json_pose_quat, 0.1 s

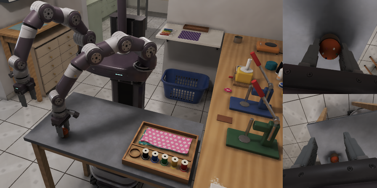R 458 -314 1024, 0 0 -100, -100 0 0, 60. L 469 -116 882, 0 0 -100, 100 0 0, 44. Base. Camera 1215 573 1783, -78 -27 -57, -35 94 3
{"right": {"position": [0.458, -0.314, 1.024], "rotation": [0.000, -0.707, 0.707, 0.003], "gripper": 0.060}, "left": {"position": [0.469, -0.116, 0.882], "rotation": [0.001, -0.707, -0.707, 0.001], "gripper": 0.044}, "base": [0.000, 0.000, 0.000]}

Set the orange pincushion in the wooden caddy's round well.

{"left": {"position": [0.470, -0.115, 0.916], "gripper": 0.040}}
